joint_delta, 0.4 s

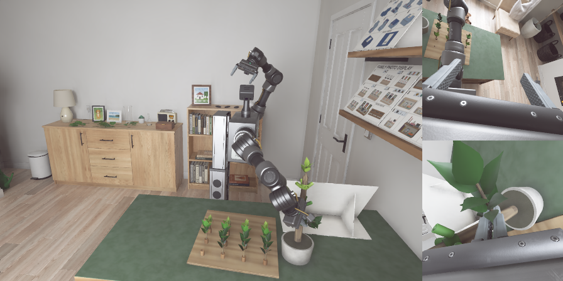R joints -12 106 -31 51 -14 77 -49, 378 -773 1004, 50 48 -72, -29 -69 -66, 5. L joints 154 -6 -38 77 -59 43 159, 30 -176 1532, -32 -74 -59, -93 13 35, 110. Torso joints 693. Base. Camera 211 -1751 1627, -21 93 -29, 97 23 1

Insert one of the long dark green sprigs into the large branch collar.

R493497506496503505504515 B500500500
